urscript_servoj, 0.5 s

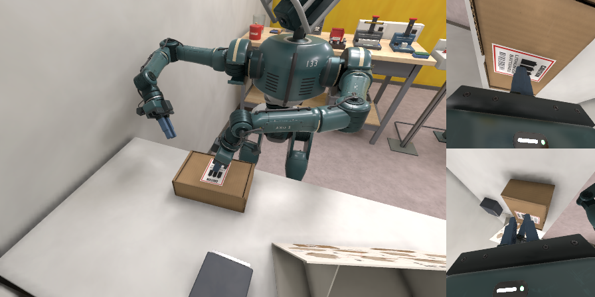R joints 75 100 -77 112 126 -54 -98, 410 -373 167, 45 57 -69, -85 3 -53, 18. L joints 90 -8 -93 65 98 -67 -18, 459 -190 100, 0 -35 -94, 100 0 0, 0. Torso joints 384. Base. Camera 935 -34 628, -72 -20 -66, -27 96 0
servoj([1.3171, 1.7403, -1.3469, 1.9621, 2.1938, -0.9357, -1.7064]) # right
rq_move(214) # right
servoj([1.5725, -0.1437, -1.6256, 1.1383, 1.7052, -1.1777, -0.3191]) # left
rq_move(255) # left
set_torso([0.384])
set_base([0.000, 0.000, 0.0000])

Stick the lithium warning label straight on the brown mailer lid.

servoj([1.5697, -0.1068, -1.6424, 1.3120, 1.6501, -1.1466, -0.1738]) # left
